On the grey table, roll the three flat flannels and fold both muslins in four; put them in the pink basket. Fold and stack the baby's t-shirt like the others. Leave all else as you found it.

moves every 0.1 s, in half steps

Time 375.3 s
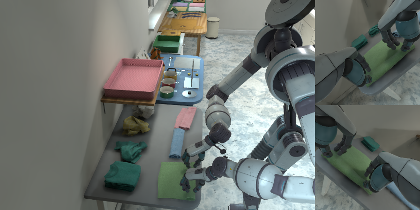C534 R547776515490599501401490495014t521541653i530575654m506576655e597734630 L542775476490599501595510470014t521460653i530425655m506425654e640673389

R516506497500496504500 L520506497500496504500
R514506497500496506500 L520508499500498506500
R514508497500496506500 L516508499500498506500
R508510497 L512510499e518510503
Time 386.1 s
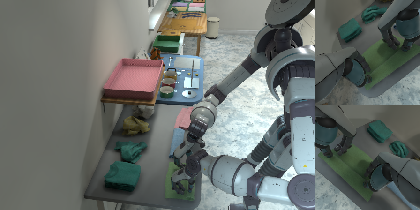C534 R539778516526597497404526494014t521541653i530576655m506575654e593732626 L534778477526597497592474471014t521459653i530425655m505425654e625686396

R500500500502500522500 L500500498504500522500
R500500500504500522500 L500500502503500520500
R500500500503500514500 L500500502501500514500
R500500498500500506500
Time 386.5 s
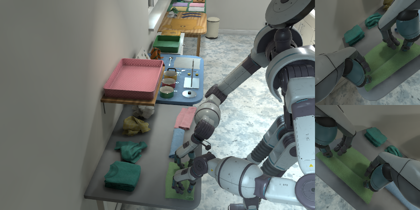C534 R539778516512599499401512495014t521541653i530576655m506575654e594733628 L534778477513599499595487471014t521459653i530425655m505425654e630684394

hold
R500502500
hold
hold
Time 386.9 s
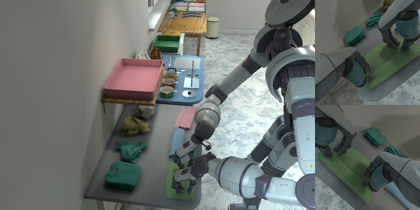C534 R538778516512599499401512495014t521541653i530576655m506575654e594733628 L534778477512599498595488471014t521459653i530425655m505425654e630684394

R500496502500502500500 L498496502500502502500
R500492504500502502500 L496492504
R500488506500504504500 L496488506500504504500
R500488506 L496488506
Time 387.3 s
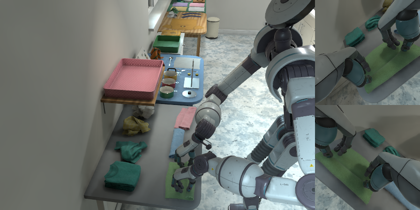C534 R538776516510599498401510497014t521541653i530576655m506575654e595733628 L533776478510599498595490469014t521459653i530425655m505425654e630683394

R500488506500504504500 L496490506500504504500
R502488506502502504500e494496504 L498488504500504504500e498486494
R518484501503502512500e498500506 L514484499503502512500e513466483
R532478496504500522500e506504506 L530478496504500522500e524442474
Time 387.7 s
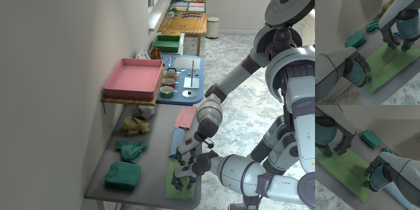C534 R540773517504600499400504498014t521541653i530576655m506575654e594732629 L534774479504600499595496468014t521459653i530425655m505425654e631680392

R542478493504500524500e512508503 L542480495504500524500
R540478493504500522500e510506499 L540478495504500522500
R536484494505500520500e508506497 L538484495503500520500
R532490494506500522500e508506495 L534488498504502522500
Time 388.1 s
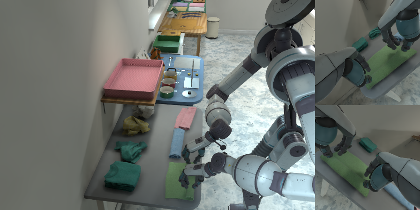C534 R547769516488599502401488498014t521541653i530576655m506575654e597734630 L541769478489599502594511468014t521459653i530425655m505425654e638670388

R532492494504500522500e510506495 L534492498504502522500
R538492493504500524500e510508495 L538492495504500524500e595524507
R540490493506500524500 L539492491504498524500
R528494494503500516500 L530496492503500516500
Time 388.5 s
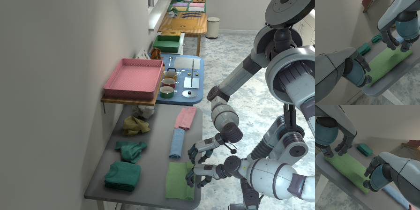C534 R554767515472596504404473497014t521541653i530576655m506575654e598735629 L548767477473596504591527468014t521459653i530425655m505425654e656674389

R510496497 L512498495501500508500
hold
R496502502502500500500
L500502500
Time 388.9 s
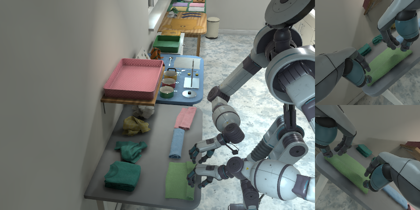C534 R554767515471596505404471498014t521541653i530576655m506575654e599736629 L548767477471596504590529468014t521459653i530425655m505425654e661676390

R502500500
hold
hold
Lt504499500i500496501
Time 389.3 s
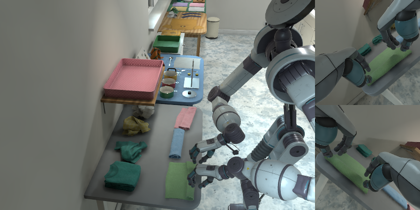C534 R554767515471596505404471497014t521541653i530576655m506575654e599736628 L548767477471596504590529468014t522459653i530425655m505425654e661676390

Lt530488498i502473503m500485505
Lt554466484i504437493m499453507
Lt555446464i506419474m500414490
Lt528436450i505437470m501410469
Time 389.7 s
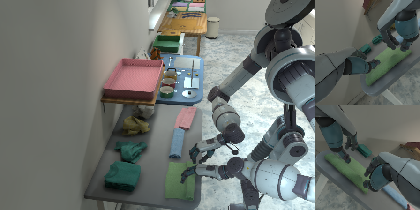C534 R554767515471596505404471498014t521541653i530576655m506575654e599736628 L548767477471596504590529468045t585416628i535348641m505353655e661676390

Lt495445454i503467477m502441468
Lt486468474i501488489m501475480
Lt494489489i501492491m500492491
Lt494497499i501494494m500497496
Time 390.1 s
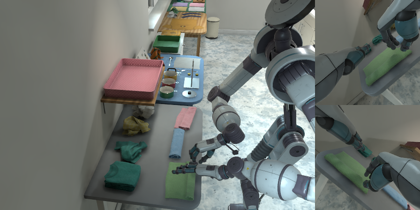C534 R554767515471596505404471497014t521541653i530576655m506575654e599736628 L548767477471596504590529468035t577374592i537325622m506311627e661676390

Rt504501500i500504501 Lt496498500
Rt531514497i501527502m500515505 Lt496498500
Rt555535483i504566492m499548507
Rt555554463i507585471m500581493 Lt500500499
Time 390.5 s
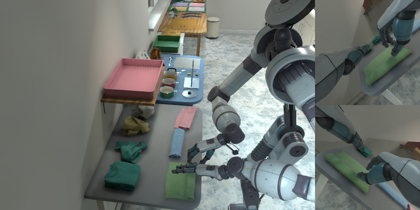C534 R554767515471596505404471498034t568564645i532626653m505611662e599736628 L548767477471596504590529468035t573372592i538323620m506310626e661676390

Rt527563450i506565467m501586473 Lt499500500
Rt495554454
Rt486531474m501523483
Rt491510492i501505494m500509491
